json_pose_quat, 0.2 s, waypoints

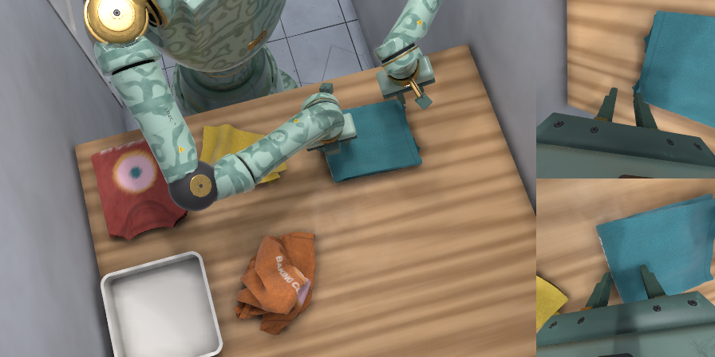R 421 -29 36, 11 17 -98, 54 82 21, 49. L 475 163 81, 26 21 -94, -51 -80 -32, 30. Base. Camera 608 -418 1302, -18 17 -97, 72 70 -1
{"right": {"position": [0.421, -0.029, 0.036], "rotation": [0.030, 0.287, 0.952, 0.100], "gripper": 0.049}, "left": {"position": [0.475, 0.163, 0.081], "rotation": [0.139, -0.944, 0.284, -0.097], "gripper": 0.030}, "base": [0.000, 0.000, 0.000]}

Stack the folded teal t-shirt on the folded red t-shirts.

{"right": {"position": [0.420, -0.030, 0.028], "rotation": [0.031, 0.287, 0.952, 0.100]}}
